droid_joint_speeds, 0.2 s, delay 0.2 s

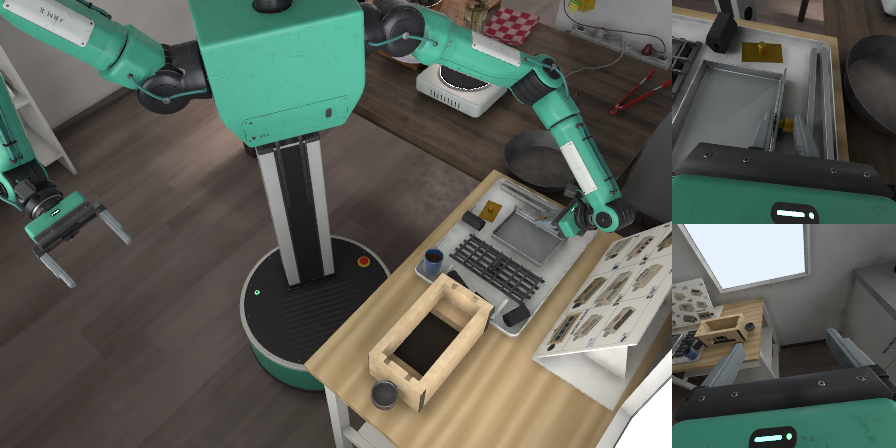R joints -1 143 -57 136 74 51 -162, 392 -435 428, 78 49 -40, 53 -85 -1, 110. L joints 14 61 -36 64 86 -107 18, 322 590 28, -64 -35 -68, -48 88 0, 26. Torso joints 803. Base. Camera 1096 -146 1242, -61 13 -78, 29 96 -6

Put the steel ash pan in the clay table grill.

[0.00, 0.00, 0.00, 0.00, 0.00, 0.00, 0.00, 0.00, -0.35, 0.27, 0.21, 0.75, 0.42, 0.10, 0.61, 1.00, 0.000, 0.000, 0.000, 0.00]
